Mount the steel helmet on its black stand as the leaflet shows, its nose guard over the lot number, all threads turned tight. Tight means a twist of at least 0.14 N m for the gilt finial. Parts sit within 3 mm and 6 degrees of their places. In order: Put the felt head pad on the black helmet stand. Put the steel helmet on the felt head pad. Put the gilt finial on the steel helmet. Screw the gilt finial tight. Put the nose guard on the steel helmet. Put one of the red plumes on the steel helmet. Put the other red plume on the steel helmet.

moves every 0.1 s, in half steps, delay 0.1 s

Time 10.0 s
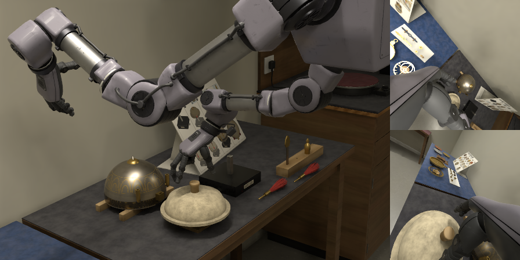C521 R491685652500600500407500463096t515488623i526606624m505606625r489540566l473537560e570612614 L417598604554528579548412498096t515512623i526395624m505394625r484394622l460398603e476589532

R502534501t500509501i499491501m500491500
R502536501t500511501i499491500m500490500
R501530498t500511501i499491500m500490500
R500520500i499491500m500489500
Ri499490500m500489500
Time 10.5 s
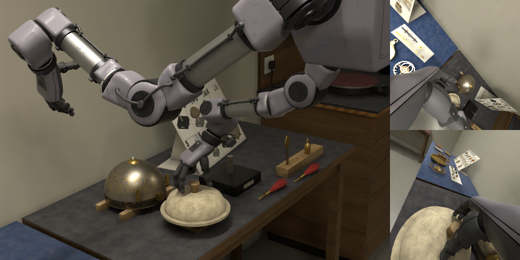C521 R492694652500600500407500463074t515503627i525591626m505592625r489540566l473537560e567610617 L417598604554528579548412498096t515512623i526395624m505394625r484394622l460398603e476590532

Rt500502498i499490500m500489500
R500500500t500505499i500495500m500495500
Rt500508500i500496500m500495500
Rt500510500i500496500
R500500500t500505500m500496500
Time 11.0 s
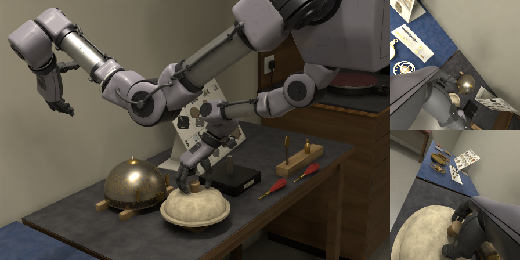C521 R492695652500600500407500463055t515510625i523580626m505579625r489540566l473537560e567609618 L417598604554528579548412498096t515512623i526395624m505394625r484394622l460398603e476589532

Rt500499500i500499500m500499500
Rt499500500i500497500m500497500
Rt500504500i499495500m500495500
Ri499494500m500495500
Rt500505500i499494500m500495500
Rt500505500i499494500m500495500
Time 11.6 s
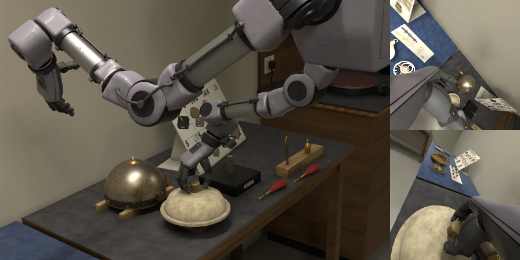C521 R492695652500600500407500463042t515516625i523573626m505573625r489540566l473537560e567609618 L417598604554528579548412498096t515512623i526395624m505394625r484394622l460398603e476589532

Rt500505500i499494500m500495500
Rt500505500i499494500m500495500
Rt500505500i499494500m500495500
Rt500505500i499493500m500495500
Rt500506500i500498500m500495500
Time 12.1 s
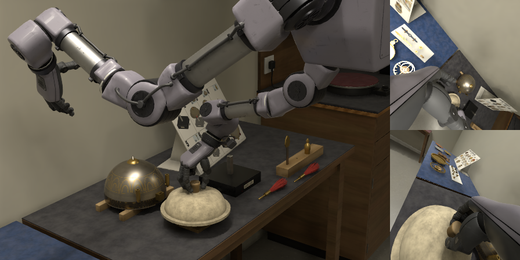C521 R492695652500600500407500463026t515523625i522564626m505565625r489540566l473537560e567609618 L417598604554528579548412498096t515512623i526395624m505394625r484394622l460398603e476589532

Rt500506500m500495500
Rt501513496i499491497m500494497r500500499l500500499
Rt502525491i499483494m500488494r500500497l500500497
R502496501t503530488i498481493m500485492
R500482500r500500497l500500497
